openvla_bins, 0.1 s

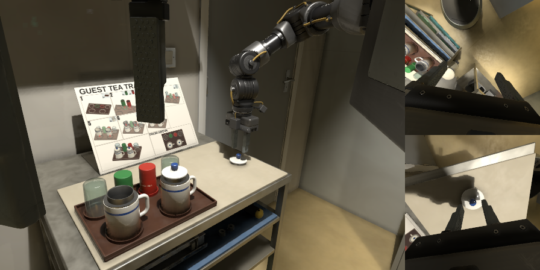R 132 42 933, -2 93 36, 64 29 -71, 41. L -55 -1 148, -2 93 36, -24 35 -91, 110. Base. Camera 442, 2 -93 -36

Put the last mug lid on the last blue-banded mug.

128 131 129 128 128 128 96 128 128 128 128 128 128 255 128 128 128
